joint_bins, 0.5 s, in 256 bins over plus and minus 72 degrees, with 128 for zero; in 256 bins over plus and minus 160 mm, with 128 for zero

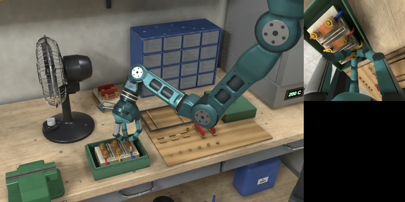R joints -3 21 88 40 -99 109, 504 88 75, 0 -1 -100, -10 -99 1, 15, tips 0 -17 152, 14 8 152, -12 7 153. Torso joints 824. Base. Camera -112 836 833, 48 -70 -53, -82 -57 2

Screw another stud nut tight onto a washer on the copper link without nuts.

128 124 135 125 138 144 0 128 141 122 114 119 119 140 121 119 128 128 128 128
